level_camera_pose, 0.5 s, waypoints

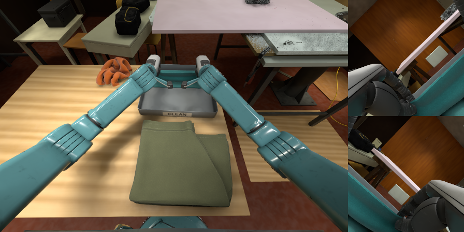R 113 407 531, 3 86 51, 4 -51 86, 0, tips 16 39 124, 21 54 126, 3 52 124. L -76 409 538, 2 86 51, -3 51 -86, 0, tips 15 -38 124, 21 -54 125, 5 -53 124. Base. Head 0 55. Camera 1209, 0 82 57, 100 0 0
R528602383503586551504449586000t500500500i500500500m500500500 L481602384502586551497551414000t500500500i500500500m500500500 B500500500 E500500

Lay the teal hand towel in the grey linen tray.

R528609376502585553503447585000t504532484i498475488m501492496 L481609378502585552496553415000t504467483i499522489m500508496
